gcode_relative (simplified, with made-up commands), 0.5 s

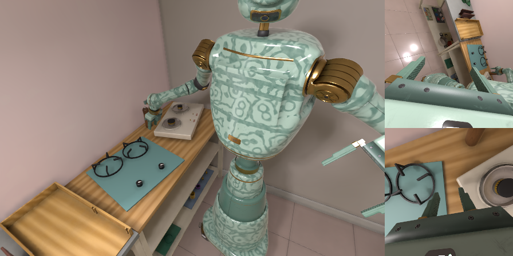R 154 -605 130, 7 -31 -95, -98 -22 0, 46. L 260 369 463, 53 -52 -67, -31 -85 41, 110. Base. Camera 686 335 842, -56 -59 -58, -70 71 -6

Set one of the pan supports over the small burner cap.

T1 G91 G1 X112.1 Y-0.7 Z-15.1 A-1.7 B-0.3 C13.9 S45.9
